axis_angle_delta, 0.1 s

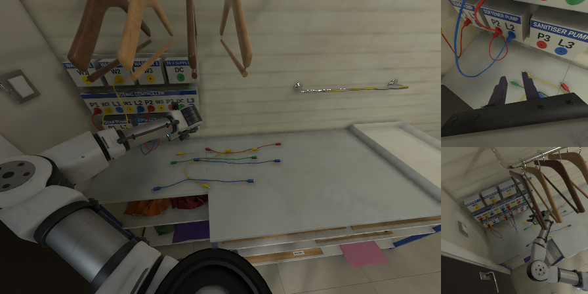R 806 144 201, 55 44 -71, 63 -77 1, 32. Base. Camera 253 -9 607, 74 -8 -67, -11 -99 0

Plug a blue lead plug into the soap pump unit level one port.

position: 1.0 -5.0 -3.0; rotation: 0.00 0.03 1.00 15.5
base: 0.0 0.0 0.0
